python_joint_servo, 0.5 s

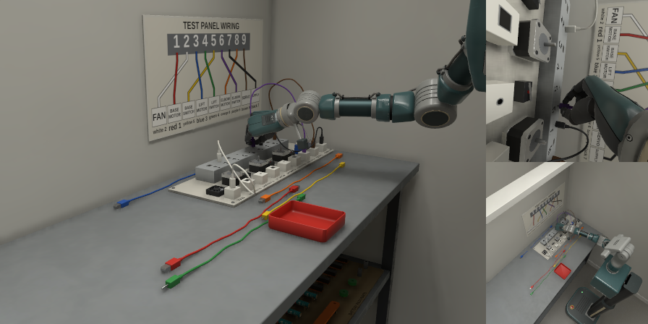R joints 30 36 -30 72 21 -26 -34, 712 -324 66, 58 -51 -64, 71 70 8, 0, tips 13 37 123, 17 58 125, 7 45 63, -11 43 56, -22 42 51. Torso joints 780. Base. Camera 13 854 399, 51 -81 -28, -85 -53 1
arm.servo_j([0.526, 0.624, -0.532, 1.250, 0.365, -0.461, -0.594])
arm.gripper.move(0.000)
arm.move_thumb(0.013, 0.037, 0.123)
arm.move_index(0.017, 0.058, 0.125)
arm.move_middle(0.007, 0.045, 0.063)
arm.move_ring(-0.011, 0.043, 0.056)
arm.move_little(-0.022, 0.042, 0.051)
torso.move(0.780)
base.move(0.000, 0.000, 0.000)

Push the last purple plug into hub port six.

arm.servo_j([0.524, 0.616, -0.539, 1.221, 0.368, -0.439, -0.599])
arm.move_thumb(0.021, 0.055, 0.116)
arm.move_index(0.019, 0.040, 0.117)
arm.move_middle(0.007, 0.044, 0.063)
arm.move_ring(-0.010, 0.043, 0.056)
